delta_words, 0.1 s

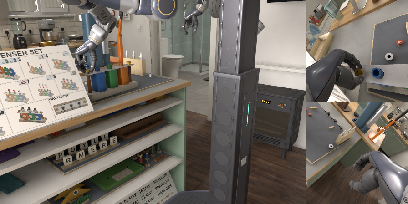R 218 100 1597, 0 100 0, -87 0 49, 34, tips 15 22 124, 24 72 126, 6 71 125, -10 40 66, -21 39 59. L -300 220 1144, 0 100 0, 99 -1 -17, 16, tips 16 -31 123, 24 -63 125, 5 -62 125, -10 -40 60, -21 -40 55. Base. Camera 1247, -1 32 95, 100 3 0

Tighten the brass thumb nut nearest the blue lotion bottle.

R right 0 tipaway 0 open 1t500500500i500500500m500500500r500500500l500500499 L left 1 cw 22 close 15t500482495i498509497m500509497r500500497l500500498 B500500500
